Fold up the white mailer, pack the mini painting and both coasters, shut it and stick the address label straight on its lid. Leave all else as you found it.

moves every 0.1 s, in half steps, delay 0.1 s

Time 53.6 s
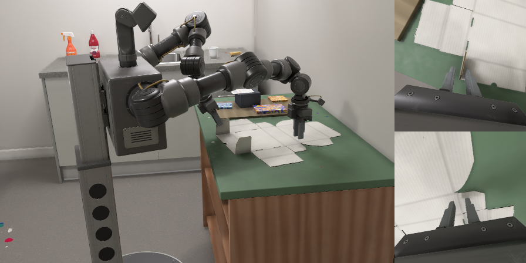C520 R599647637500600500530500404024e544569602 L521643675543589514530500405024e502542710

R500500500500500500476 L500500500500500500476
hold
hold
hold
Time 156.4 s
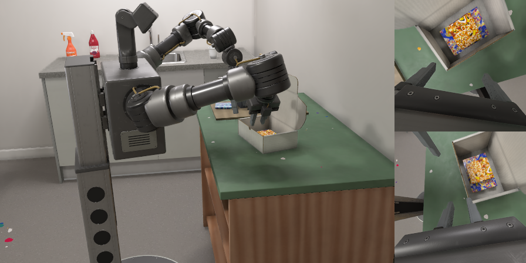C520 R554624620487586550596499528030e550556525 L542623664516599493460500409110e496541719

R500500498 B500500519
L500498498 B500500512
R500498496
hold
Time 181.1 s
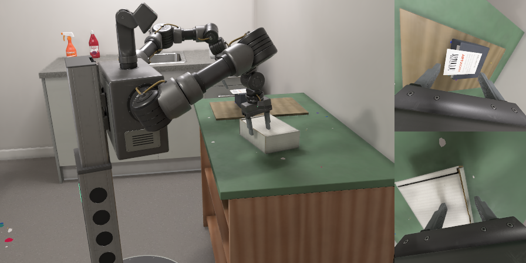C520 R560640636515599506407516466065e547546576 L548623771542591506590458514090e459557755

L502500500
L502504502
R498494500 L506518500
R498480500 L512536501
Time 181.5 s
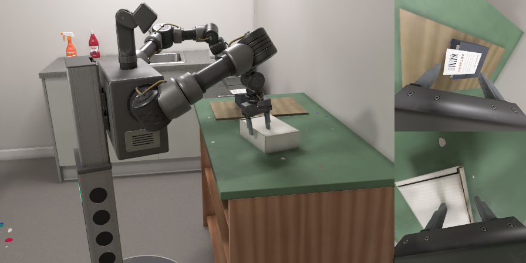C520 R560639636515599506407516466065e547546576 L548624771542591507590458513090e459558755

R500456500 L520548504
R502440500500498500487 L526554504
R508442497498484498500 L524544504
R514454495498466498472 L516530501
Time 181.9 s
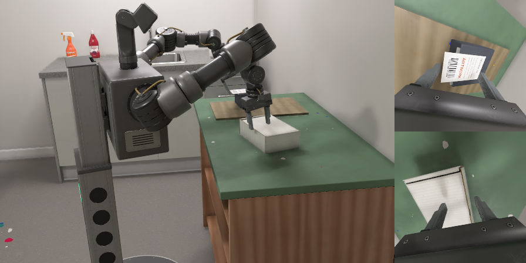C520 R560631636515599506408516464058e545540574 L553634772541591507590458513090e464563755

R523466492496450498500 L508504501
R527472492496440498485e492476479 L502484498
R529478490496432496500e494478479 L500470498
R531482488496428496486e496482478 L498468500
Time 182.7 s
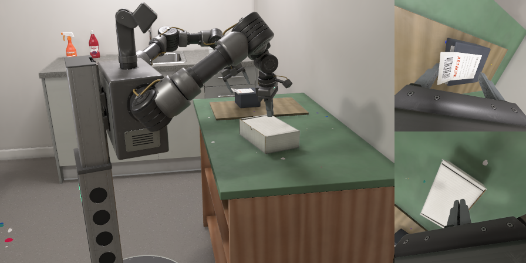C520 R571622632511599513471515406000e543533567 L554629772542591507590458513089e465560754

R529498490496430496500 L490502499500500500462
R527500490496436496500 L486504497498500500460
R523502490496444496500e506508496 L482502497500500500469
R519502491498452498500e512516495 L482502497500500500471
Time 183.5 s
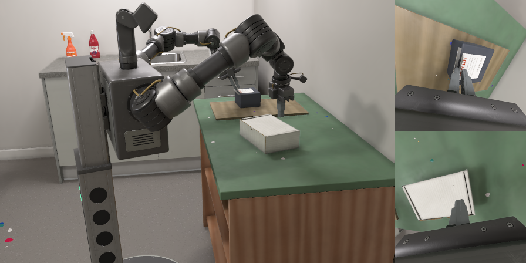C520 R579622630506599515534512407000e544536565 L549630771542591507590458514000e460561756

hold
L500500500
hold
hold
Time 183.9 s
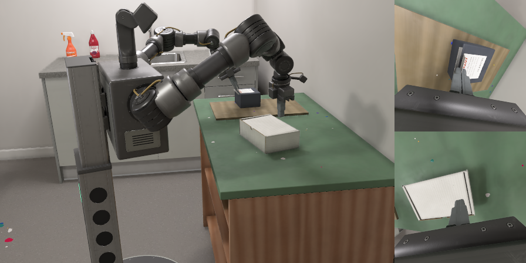C520 R579622630506599515534512407000e544536565 L550630771542591507590458513000e460561756

hold
hold
R498500500
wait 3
L502488500
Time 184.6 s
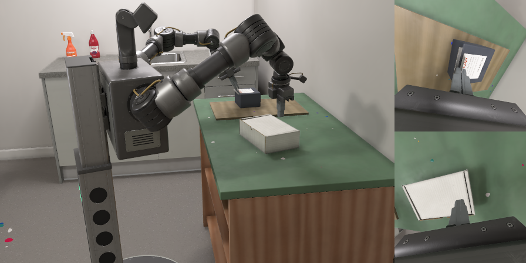C520 R579622630506599515535512407000e544535565 L550630771542591507590458513000e460561756

L504476500
L510462501e507476489
L514454501e515472483
L518448501e520470479
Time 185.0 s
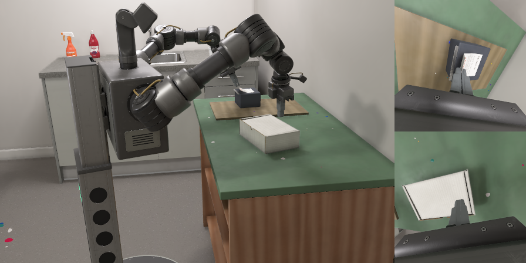C520 R579622630506599515535512407000e544535565 L551624771542591507590458513000e462557754

R500500500 L520442502
L518432501
L514426497500502500500
L514434471498508498500
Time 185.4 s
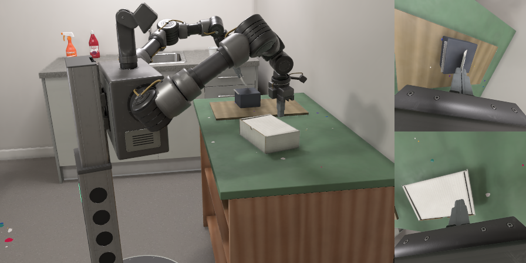C520 R579622630506599515535512407000e544535565 L555611771542591506590458513000e466550749

L517454441496518494500
L521470413497526492500
L520480399495532492500
L521486381493536489500e490498505
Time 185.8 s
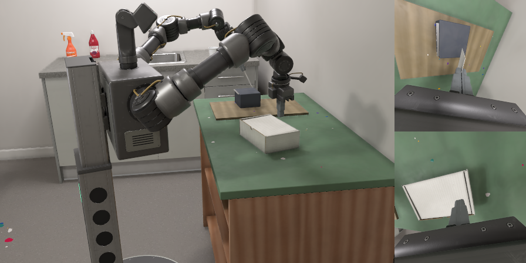C520 R579622630506599515535512407000e544535565 L559603756546589497589454500000e465547748

L520494373493540489500e494502506
L521500365493544487500e502508504
R500500500 L521506359491546487500e508516503
L521512355489548485500e518520499
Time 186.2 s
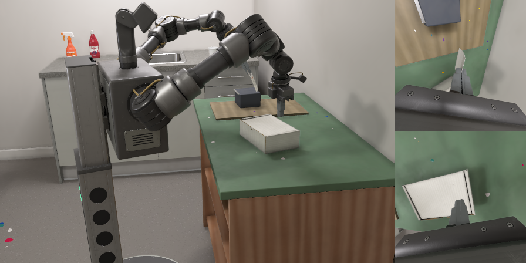C520 R579622630506599515534512407000e544535565 L563603729550584479581446477000e466549749

L519516357489548487500
L517518355491550485500
L515520357491548485500
L515522357491548485500
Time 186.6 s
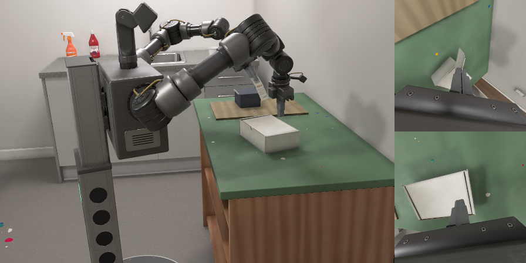C520 R579622630506599515534512407000e544535565 L566606701547577457564437456000e472553747

L515524359491546487500e554528472
L515524365491544487500e557522464
L512524371491542489500
L511524381493538489500
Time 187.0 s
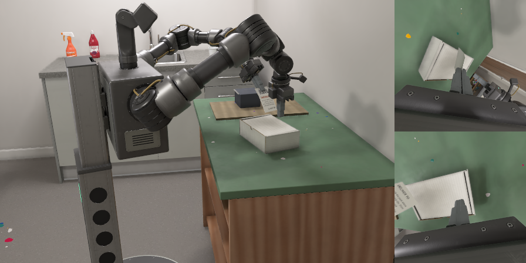C520 R579622630506599515535512407000e544535565 L569611673537571440542430443000e484558740

L509526388493534489500
L509524406495528492500
L506520424494524494500
L504510454496514496500
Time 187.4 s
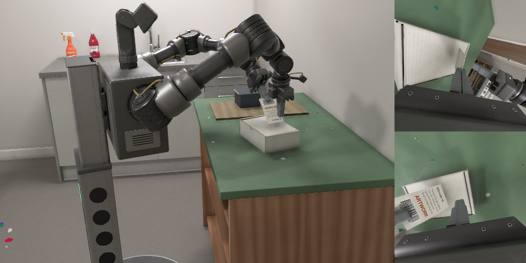C520 R579622630506599515534512407000e544535565 L571616653527567430525425438000e494563731

hold
hold
hold
hold
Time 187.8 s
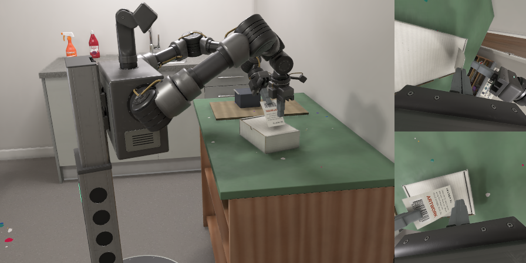C520 R579622630506599515535512407000e544535565 L571616651526566429523425438000e495564730

R495512514 L498520506494500498500
R490524529 L495540514488500495500
R485536543 L492554525486500495500
R482540547 L490552531486500495500
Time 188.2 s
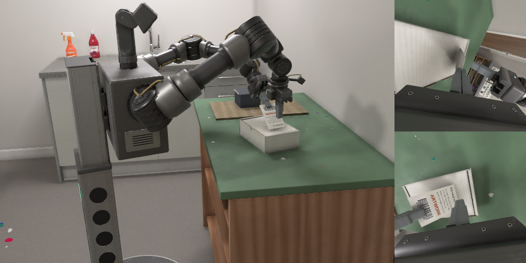C520 R577627636506599515534512407000e545538569 L570624654528560425521420444000e493571735

R485542539 L490548527488500495500
R488540529 L490542519490500495500
R493536517 L493536511492500497500e489530515
R495534510 L495528510494500500500
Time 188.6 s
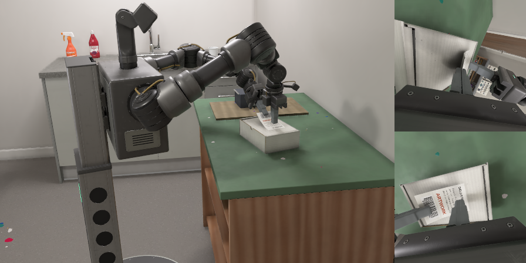C520 R574635641506599515535512407000e546544576 L568633658529554421519416449000e490580740

R498530502 L500514506
R500524500 L500506502498500500513
R500514498 L500500500
L500500500500500500500
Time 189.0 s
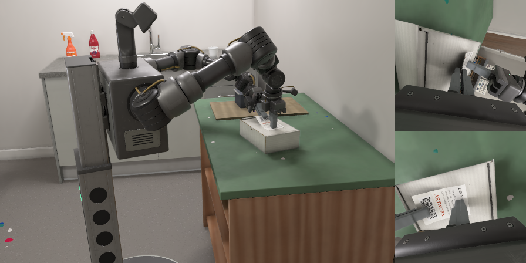C520 R574637642506599515535513407000e547546576 L568634658529553420518415450013e490582740

hold
L502500500
L502496502
L500492504
L497486514
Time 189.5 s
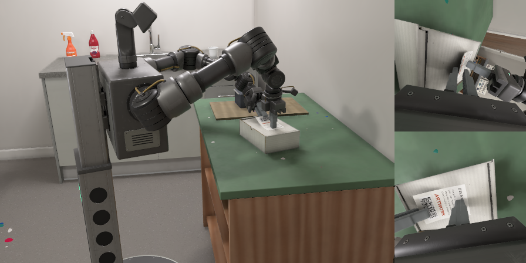C520 R574637642506599515535513407000e547546576 L568633659529553420518415450013e489581740

L492478525
L489468537
R500508500 L484462547500500500507
R500496502 L479456559
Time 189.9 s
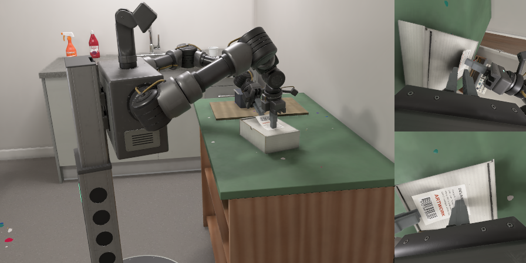C520 R574637642506599515535513407000e547546576 L566628664529553420518415450013e485578744

R497484508 L476448570500500500509
R487484535 L472440574
R477492556 L470438578500500500506
R480512551 L470442574
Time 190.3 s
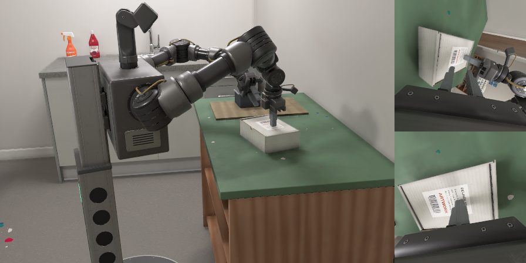C520 R573636646505599515535513407000e545546581 L561617678530553421518415450033e474572751

R492526523 L474448570500502500504
R500524504 L479456559e465468513
R502510498 L484462545
R500498500 L489474533
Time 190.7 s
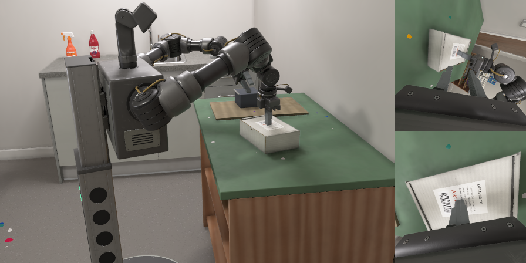C520 R571637651506599515535513407000e545548584 L556607692529553420518415450038e467566754

R498484506 L494482528
R489484533 L497492514
R479492557 L498494504500500500503
R478514548
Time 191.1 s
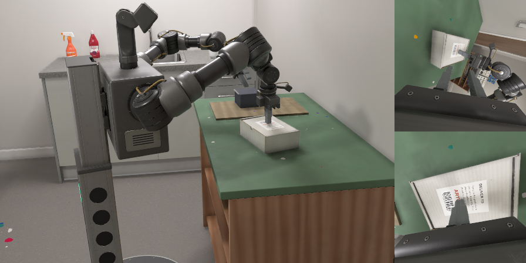C520 R570635655505599515535513407000e542547590 L555604696529553420518415450038e465564755

R490526525
R502522504 L502502498
R502510500
R502494500e494490502
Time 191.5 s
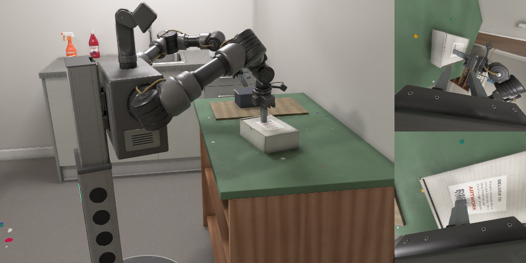C520 R567637660506599515534512407000e542549593 L554603696529553420518415450041e465564755

R502472496498500500512
R507444483500500500500
R511426463500500500530
R521424435
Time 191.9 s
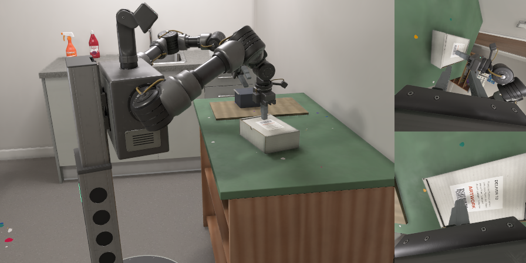C520 R569631658506599515534512407010e540543589 L555604697529553420518415450041e465565755

R531428416500500500522
R538440403
R538452401
R533468410
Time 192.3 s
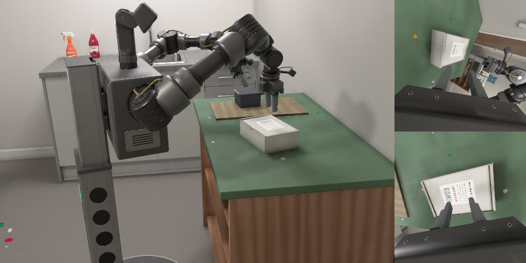C520 R575617641506599515534512407040e541534573 L555604696529553420518415450041e465565755

R526478428
R513492459
hold
R500500500
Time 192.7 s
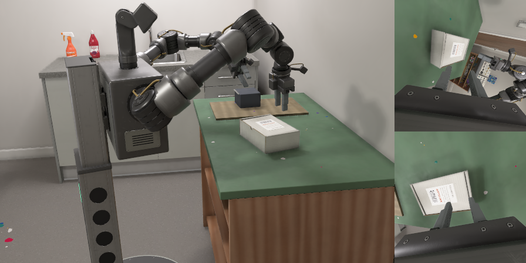C520 R579613629506599515535512407040e542532564 L555604696529553420518415450041e465565755

hold
hold
hold
hold
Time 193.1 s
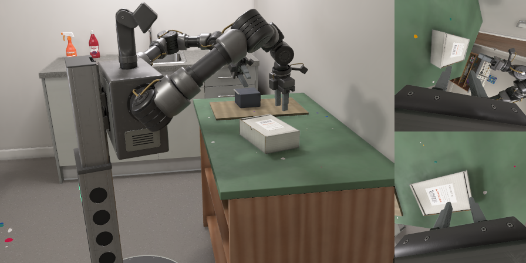C520 R579613629506599515535512407040e542532565 L554604696529553420518415450041e465565755

hold
hold
hold
hold
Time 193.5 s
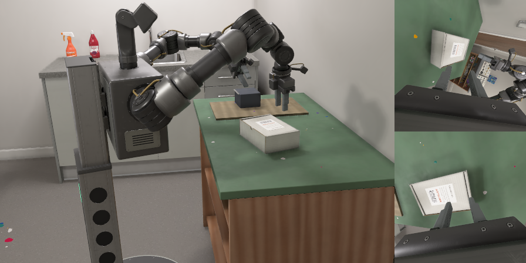C520 R579613629506599515534512407040e542532565 L555604696529553420518415450041e465565755

hold
hold
hold
hold
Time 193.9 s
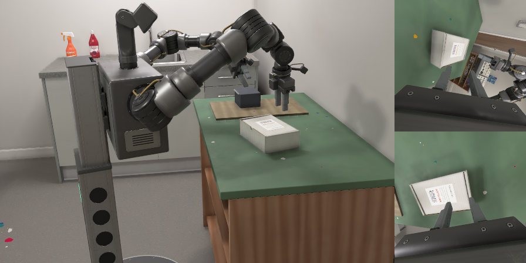C520 R579613629506599515534512407040e542532565 L555604696529553420518415450041e465565755

done
